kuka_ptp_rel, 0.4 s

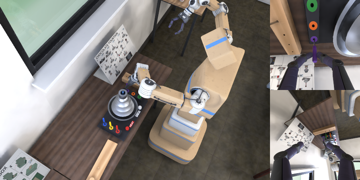R joints 95 70 -58 111 -83 25 -9, 400 -302 376, 32 56 -77, -86 50 0, 65, tips 0 -41 146, 0 40 147. L joints 99 17 -116 83 -60 -9 66, 523 185 144, 36 1 -93, 1 100 2, 8, tips 0 12 146, 0 -13 147. Torso joints 541. Base. Camera 104 993 1647, 20 -46 -87, -88 -48 5

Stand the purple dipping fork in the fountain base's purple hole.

R: GRIP(65.7)
L: PTP_REL {A1 0.85, A2 0.80, A3 0.45, A4 2.46, A5 -0.69, A6 -1.33, A7 1.30}
L: GRIP(0.0)
